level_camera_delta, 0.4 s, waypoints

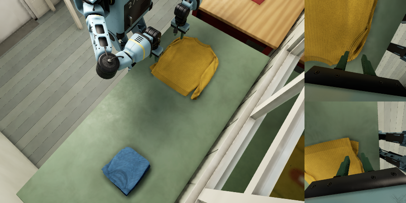R -25 1068 715, 0 100 1, -79 -1 61, 35. L 145 1115 918, 0 100 0, -79 0 61, 39. Base. Camera 1180, -3 93 37, 100 3 0

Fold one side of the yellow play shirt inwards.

R500507498499500500500 L500503499499500499500 B500500500
